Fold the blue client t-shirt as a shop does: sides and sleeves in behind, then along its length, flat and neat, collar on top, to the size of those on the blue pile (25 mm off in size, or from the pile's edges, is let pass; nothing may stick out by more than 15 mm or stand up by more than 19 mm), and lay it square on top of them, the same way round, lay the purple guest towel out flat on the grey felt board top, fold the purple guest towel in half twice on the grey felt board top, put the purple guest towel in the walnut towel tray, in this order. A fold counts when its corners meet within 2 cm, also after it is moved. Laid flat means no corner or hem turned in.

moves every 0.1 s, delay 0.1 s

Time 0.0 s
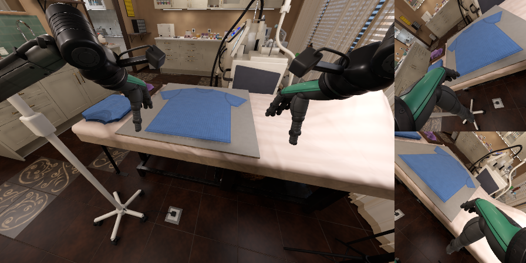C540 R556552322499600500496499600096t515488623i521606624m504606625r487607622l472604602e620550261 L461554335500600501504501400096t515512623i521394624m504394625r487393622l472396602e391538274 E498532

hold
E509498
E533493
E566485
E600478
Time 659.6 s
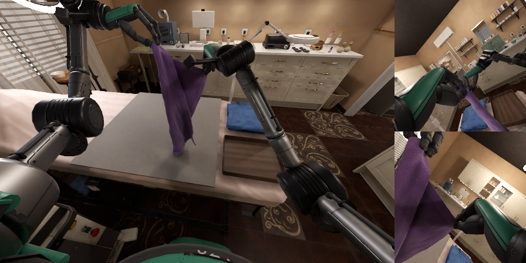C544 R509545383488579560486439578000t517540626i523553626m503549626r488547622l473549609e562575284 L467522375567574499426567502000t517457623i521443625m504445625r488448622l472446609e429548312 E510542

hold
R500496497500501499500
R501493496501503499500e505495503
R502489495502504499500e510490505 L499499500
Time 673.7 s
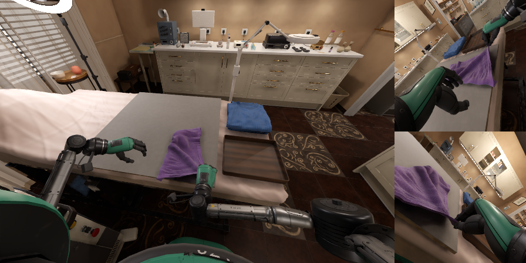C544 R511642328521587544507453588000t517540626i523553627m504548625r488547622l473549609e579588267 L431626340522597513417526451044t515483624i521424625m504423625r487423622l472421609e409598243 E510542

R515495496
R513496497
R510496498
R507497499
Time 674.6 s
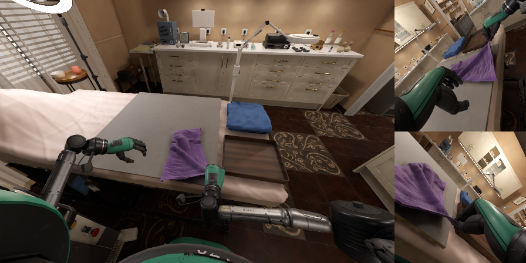C544 R518640327522587544507453588000t517540626i523553627m504548625r488547622l473549609e586586265 L431626340522597513417526451044t515483624i521424625m504423625r487423622l472421609e409598243 E510542

L500500499
R500498499500499501500 L501500496500498499500
R499496499 L503500493501495498500t500499500r500501500l500501500
R498494498501498502500 L504501488502493498500i500501500m500501500
R497492498501497503500 L506502484503491497500t500498500i500502500m500502500r500502500l500502500
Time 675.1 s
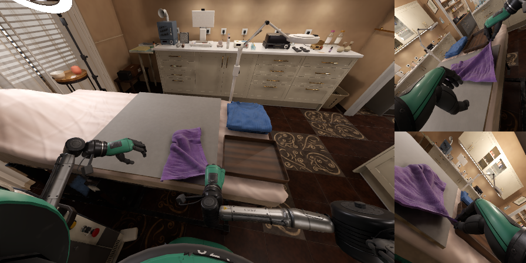C544 R517639326520587545507453588000t517540626i523553627m504548625r488547622l473549609e587586265 L432626338523596515420528447044t515482624i521424625m504423625r487423622l472421609e410599240 E510542

R496490498501497503500 L508503481504488496500t500496500m500501500
R495488498502497503500 L511505480504486496500t500498500i500502500m500501500r500502500l500502500
R495488498502497503500 L512506479504486496500t500498500i500502500e526501458
R495488498501496504500 L513507480504486495500t500494499i500504499m500502500r500502500l500502500e522495458
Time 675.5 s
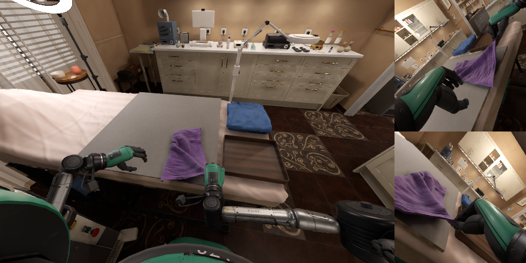C544 R515635326514587548505451587000t517540626i523553627m504548625r488547622l473549609e589585264 L436628330525594524431535436039t515480624i521426625m504425625r487425622l472423609e418601226 E510542

R494488498501496504500 L513507481505485495500t499500500i500501500m500499500e519491458
R494488498501496504500 L514508482505486495500t500496500i500502500m500501500r500502500l500502500e518488460
R494489498501496504500 L515510483505488496500t500502500i500500501m500502500e516486465
R495488498502496504500 L516510484504489497500t500498500i500501500m500501500e513485469
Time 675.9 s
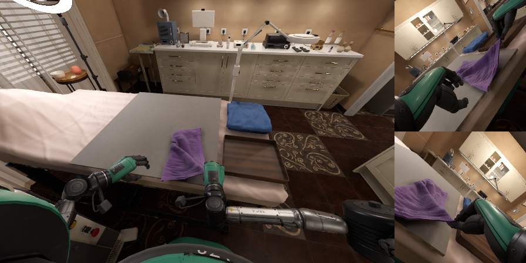C544 R512630325507587549502450587000t517540626i523553627m504548625r488547622l473549609e591583264 L441631323525590536448543426034t515476624i521429625m504426625r487427622l472425609e426598209 E510542

R494489498502496504500 L516511486504490498500t500494499i500503499m500502500r500501500l500501500e510485473
R495490498501496503500 L516512487504491498500t500501500i500501499m500499500l500501500e508486477
R494490499501496503500 L517512488504492498500t500498500i500502500m500501500e506487481
R495491499501496503500 L517514489504492498500t500503501i500500501m500502501r500501500l500501500e503488485
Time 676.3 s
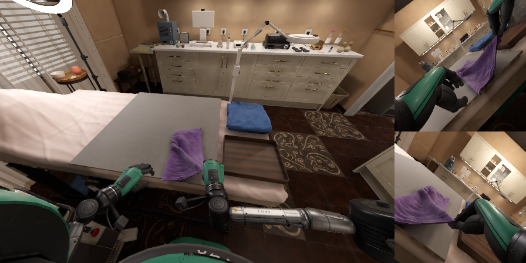C544 R510625324500586551500449586000t517540626i523553627m504548625r488547622l473549609e594582264 L447635317522587544460549423031t515475624i521430625m504427625r488428622l472426609e431592198 E510542

R495490499501496504500 L517514490504492498500t500498500i500499500m499500500e499489488
R495490499500496504500 L517514491504493498500t500493499i500502500m500502500r500501500l500501500e495491492
R495493498500497503500 L516513492503494498500t500501500i501500500m500502500e491493496
R495494499501497502500 L513511494503495498500i500500501e493496498
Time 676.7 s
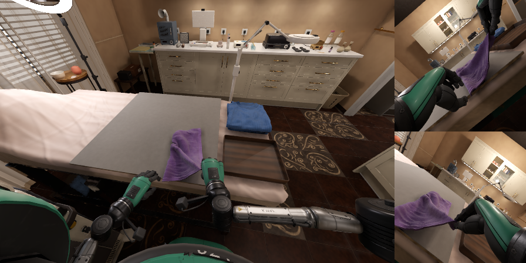C544 R507621324492585552498448585000t517540626i523553627m504548625r488547622l473549609e595580264 L454641314519584551470555422026t515471624i521431625m504429625r488429622l472427609e431587192 E510542

R497495499 L510509496502496499500i500499500e504499498
R498496499500499501500 L507507497501497500500e515502497
R499497500500499501500 Le513501498
hold
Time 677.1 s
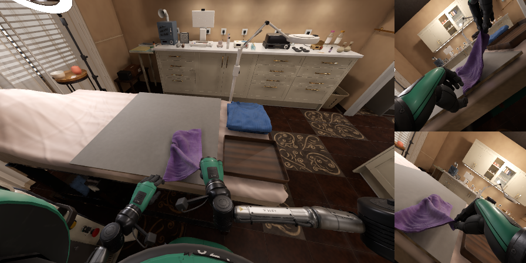C544 R506620323490585552496447585000t517540626i523553627m504548625r488547622l473549609e596579264 L458645312517582554475557422030t515476624i521431625m504430625r488430622l472428609e432586191 E510542

R500500500
L500500500
hold
hold
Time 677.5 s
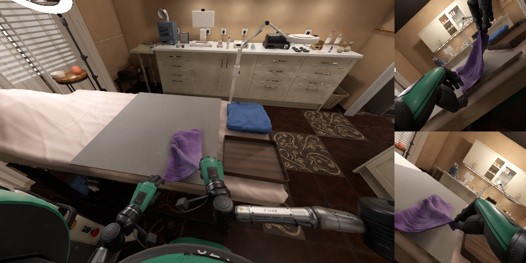C544 R506620324489585552496447585000t517540626i523553627m504548625r488547622l473549609e596579264 L458645312517582554475557422030t515476624i521430625m504430625r488430622l472428609e434587191 E510542

hold
L501500501
hold
L500500500
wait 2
L500501502e492501503
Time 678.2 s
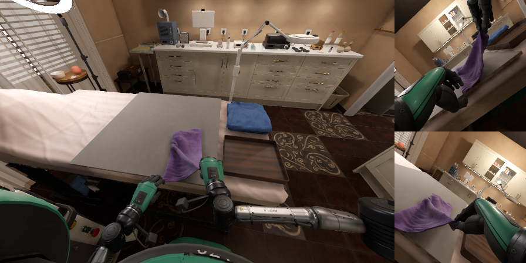C544 R506620324489585552496447585000t517540626i523553627m504548625r488547622l473549609e596579264 L459645312517582554475557422030t515476624i521430625m504430625r488430622l472428609e433587191 E510542

L500502504500499500500e482501506
L501504507499499500500
L501505509498499500500e451500522
L501506510498498500500e437496536
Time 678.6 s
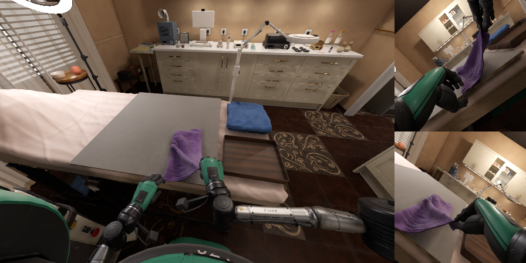C544 R506620324489585552496447585000t517540626i523553627m504548625r488547622l473549609e596579264 L459646314517582554476557421030t515476624i521430625m504430625r488430622l472428609e426587194 E510542

L500508511497498501500e448497537
L500507513498498501500e469501531
L500508513497498501500t500501500i500499500e483504525
L501506513497498501500
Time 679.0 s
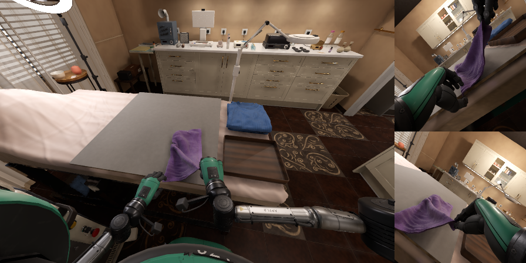C544 R506620323489585552496447585000t517540626i523553627m504548625r488547622l473549609e597579264 L459649318515584552478554419030t515476624i521430625m504430625r488430622l472428609e407587207 E510542

L501505513497498501500
L501505513498498501500
L502504513
L502503513499499500500
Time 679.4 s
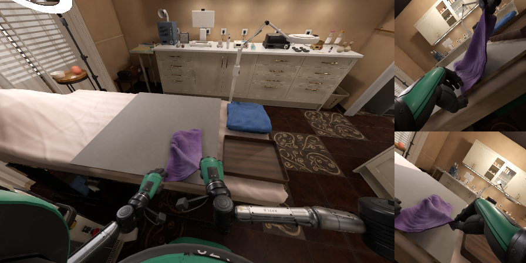C544 R506620324489585552496447585000t517540626i523553627m504548625r488547622l473549609e596579264 L459651324512586549480550416032t515477624i521430625m504430625r488430622l472428609e403588217 E510542

L502501512
L502501508
L502501505
L502500503
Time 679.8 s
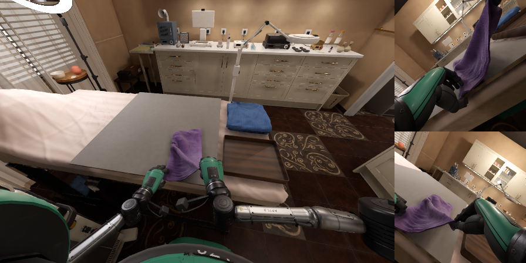C544 R506620323489585552496447585000t517540626i523553627m504548625r488547622l473549609e596579264 L460652329511587548480550415032t515477624i521430625m504430625r488430622l472428609e402590222 E510542

hold
hold
hold
L501499500498500500500t500498500i500501500m500501500r500504500l500504500
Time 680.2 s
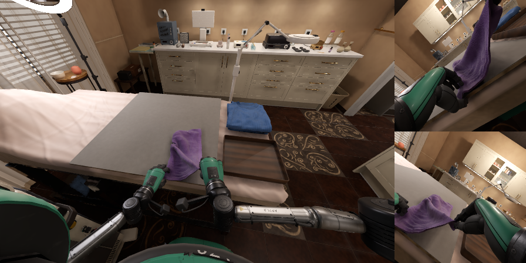C544 R506620323489585552496447585000t517540626i523553627m504548625r488547622l473549609e596579264 L460652330511587548480550416032t515477624i521430625m504430625r488430622l472428609e402591223 E510542

L502498500495499501500t501493499i500503500m500502500r500506500l500506500
L502498501493499502500t501488498i500506499m500503499
L502499501493499502500t501486497i500507499m500504499r500503500l500503500
L502499501493499502500i500506499m500504499r500502500l500502500
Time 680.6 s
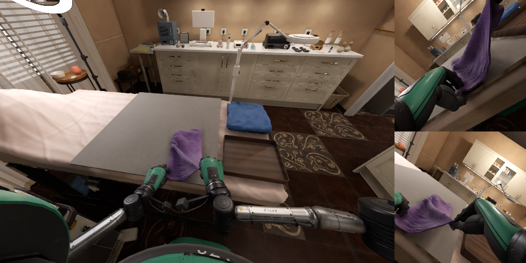C544 R506620323489585552496447585000t517540626i523553627m504548625r488547622l473549609e596579264 L461652330510590542481543412019t516468623i521434625m504433625r488435622l472433609e398589228 E510542

L502498500494498502500t500494498i500504499m500504499r500503500l500503500
L501499501494499501500t500498500m500503500r500503500l500503500
L501499501494499501500t500499500i500502500r500503500l500503500
L501499502494500501500m500502500
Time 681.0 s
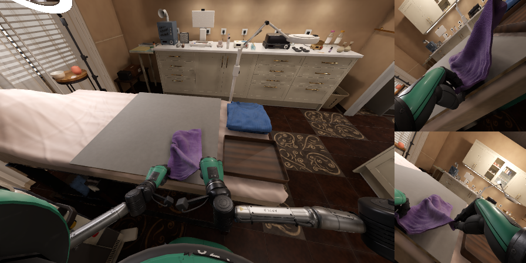C544 R506620324489585552496447585000t517540626i523553627m504548625r488547622l473549609e596579264 L462652330507594534481535408007t516461621i521439624m504437624r488439622l472437609e395587234 E510542

L501499502494500501500t500498500i500502500m500502500r500502500l500502500
L501499502494500501500t500497500m500503500r500502500
L503499502494501501500i500502500r500502500l500502500e493492522
L507499502495502501500t500496499i500503500m500503500r500502500l500502500e486481540
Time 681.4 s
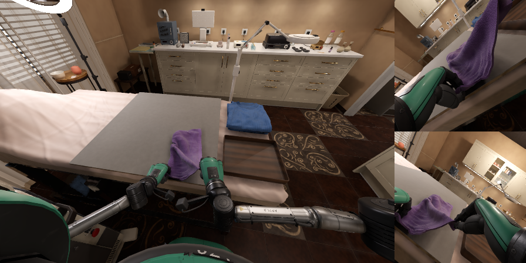C544 R506620323489585552496447585000t517540626i523553627m504548625r488547622l473549609e596579264 L462652330506596526481526405004t516459622i521441624m504439625r488441622l472439609e393586240 E510542

L501499501496500501500t500495498i499504499m500503499r500502500l500503500e481469552
L495500501497499501500m500504499r500502500e484468546
Lr500502500e491473536
L502500499t500494498i500503499e497475536
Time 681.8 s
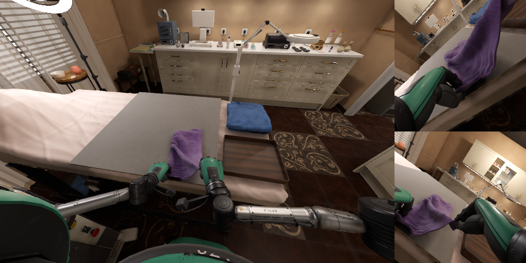C544 R506620323489585552496447585000t517540626i523553627m504548625r488547622l473549609e596579264 L462652330504598521481522404002t516459622i520442624m504441625r488444622l472442609e387576257 E510542

L501500499499500500500e500472539
L502501499498500500500i500504499e503473539
L500501500l500501500e506474536
L496501501e506475530
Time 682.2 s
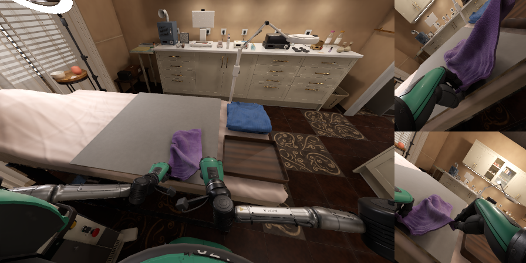C544 R506620323489585552496447585000t517540626i523553627m504548625r488547622l473549609e596579264 L463652330505598520481521404002t516459622i521442624m504441625r488445622l472442609e387565273 E510542

L494500501m500503499e504482518
Lr500501500e503492509
hold
Le502497505
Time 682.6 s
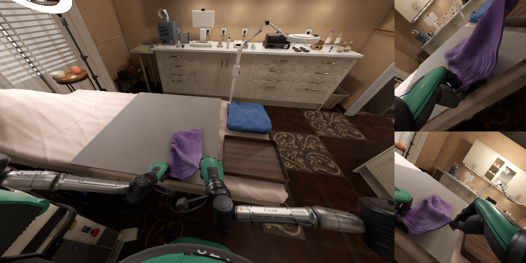C544 R506620323489585552496447585000t517540626i523553627m504548625r488547622l473549609e596579264 L462652331505598520481521404002t516459622i521443624m504441625r488445622l472443609e389558281 E510542

L500500500
hold
hold
hold
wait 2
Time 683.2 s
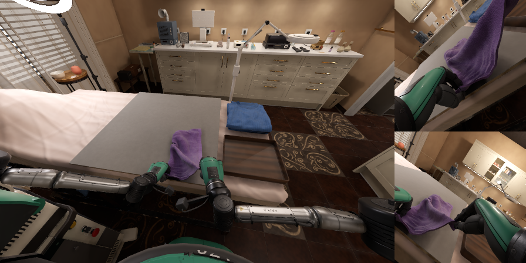C544 R506620323489585552496447585000t517540626i523553627m504548625r488547622l473549609e596579264 L462652331505598520480520404001t516459622i521443624m504442625r488445622l472443609e389557282 E510542

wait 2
R501499500 L499495501
R502499501500501499500 L498489502502501500500
R503498502 L497481503504502500500
R504496504501501498500 L496476504506503499500
R505493505501501498500e501494504 L495471506508504498500
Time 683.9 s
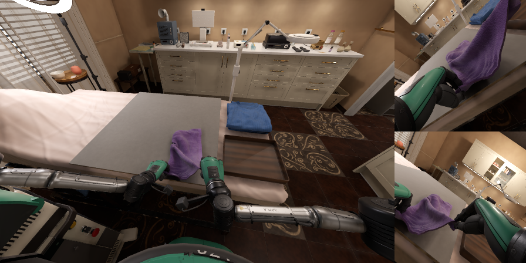C544 R507619324490585552497447585000t517540626i523553627m504548625r488547622l473549609e596579264 L461648331505597522479523405001t516459622i521443624m504442625r488445622l472443609e387555280 E510542

R505492507501501498500e501493505 L495469508509504497500
R505490509500502498500 L495468509509504497500
R505490510500502498500 L496468510508504497500
R505488510501501498500 L497467511508504498500t500494498
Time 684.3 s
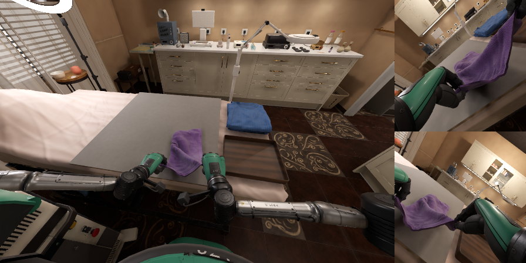C544 R509616327494584553496446584000t517540626i523553627m504548625r488547622l473549609e597577266 L459635335510594533475535410001t516458622i521442624m504442625r488445622l472443609e382549274 E510542

R505487510501501498500 L497468511508504498500
R504486511502501498500 L498468511508503497500
R504486512503501498500 L498468513508502497500
R504484513504501498500 L499469514507501498500t500494498
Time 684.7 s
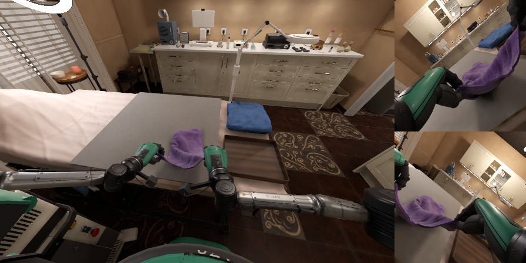C544 R511611331497584555496445584000t517540626i523553627m504548625r488547622l473549609e597575267 L458622340515589543472546416001t516458622i521442624m504442625r488445622l472443609e378545268 E510542

R504483514504501498500e500491507 L500470515506501498500
R503481516504501498500 L501470516506500498500
R503479517504500499500 L501470517506500498500
R503478517504500499500 L501471517506500498500
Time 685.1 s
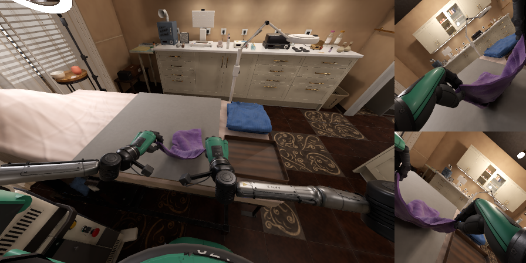C544 R512604337500581559496441580000t517540626i523553627m504548625r488547622l473549609e597572270 L458609346518584551472554421001t516458622i521442624m504442625r488445622l472443609e377542265 E510542

R503477517504500498500 L501471518506500498500
R503477518504501498500 L501471518506500498500
R503476518504501499500e500488508 L501470518506500498500
R503476518504500499500e500487508 L502471517505500498500
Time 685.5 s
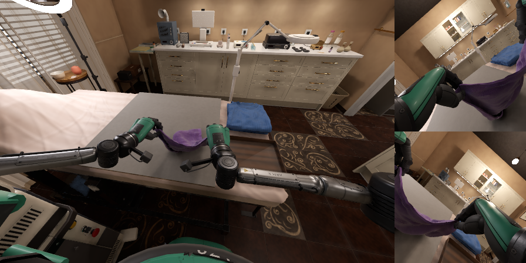C544 R514595345502577564495437577000t517540626i523553627m504548625r488547622l473549609e597568272 L459596354520579558474561426001t516458622i521442624m504442625r488445622l472443609e377540264 E510542

R503475518504500499500e500488507 L502470518505500498500
R504475517504500499500e500490506 L503471517505500498500
R504473517504500500500e501489505 L503470517505500498500
R505472517505500501500e500488505 L503471517504500498500
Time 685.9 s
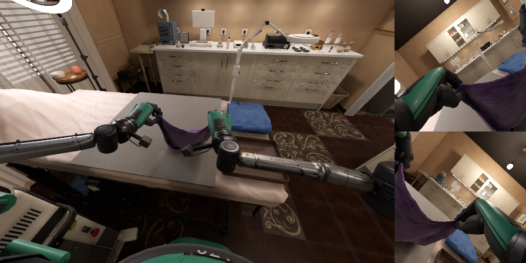C544 R515584352503573568494433574000t517540626i523553627m504548625r488547622l473549609e597563275 L460584361522574563475567430001t516458622i521442624m504442625r488445622l472443609e377539265 E510542

R504472516505500501500 L503471517504500499500
R503479512503500500500 L503478513503500499500e502494508
R502485509502500500500e500495502 L502485508502500499500e503486508
R501488507502500500500e500500501 L502488506502500499500e503483508
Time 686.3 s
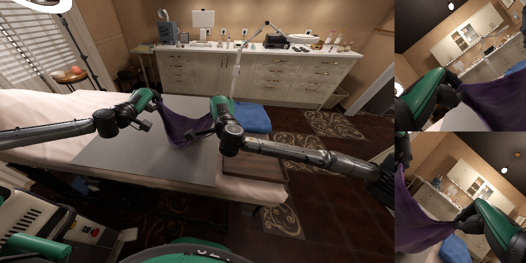C544 R517574359503570572494429570000t517540626i523553627m504548625r488547622l473549609e598559277 L461573368524570567477571434001t516457622i521442624m504442625r488445622l472443609e378538268 E510542

R501490505e500498502 L501488506e503483507
R502488506501500500500e500494503 L500486507502499500500e503484506
R503484509502500500500e500492503 L501484510502499499500e505482508
R504478513504500500500e499491504 L503478513503500499500e507477511
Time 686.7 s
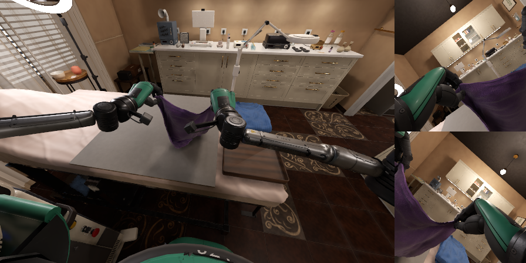C544 R517569362503568573494427568000t517540626i523553627m504548625r488547622l473549609e598557278 L461568371524569569477573435001t516457622i521442624m504442625r488445622l472443609e379532271 E510542

R504472517504500501500e499489505 L504472517504500499500e508473513
R504471518504500501500e498488505 L504472518504500499500e510476512
R505471519504500500500 L505473519504500499500e510480511
R505471519505500500500 L505473520504500499500e511480511
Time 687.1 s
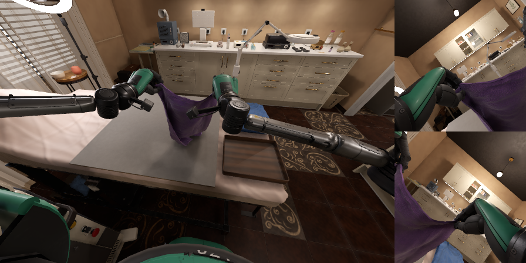C544 R519558368503565576495424565000t517540626i523553627m504548625r488547622l473549609e597553280 L463558377526565572479576439001t517457622i521442624m504442625r488445622l472443609e382522276 E510542

R505474520504499500500 L505474520504500499500e512481511
R505473521504498501500 L505473521504500498500e513481511
R505474522504498501500 L505474522503500499500e514481511
R505475523503498501500 L505473523503500499500e516482512
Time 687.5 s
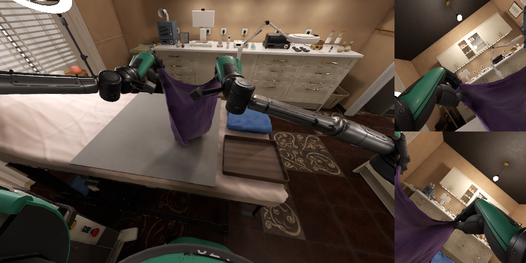C544 R521546377502560580494420560000t517540626i523553626m504548625r488547622l473549609e596548281 L465547386527560575480580443001t517457622i521442624m504442625r488445622l472443609e388514280 E510542

R506474523503498500500 L505474523503499499500e516483511
R506476523504498500500 L505476523503499499500e516487512
R506478522504498500500 L505478522503500499500e513493511
R505481521503498501500 L505480520503500499500e510499511
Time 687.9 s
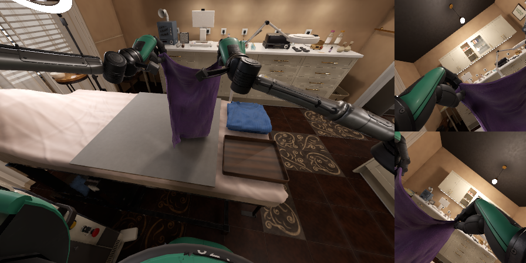C544 R523536387499556583493418556000t517540626i523553626m504548625r488547622l473549609e595544284 L467536396527557578481582446001t517457622i521442624m504442625r488445622l472443609e394507285 E510542

R504485517503498501500 L503485517503500499500
R503488512 L502489513
R502494507 L501494507
L501497502501500500500
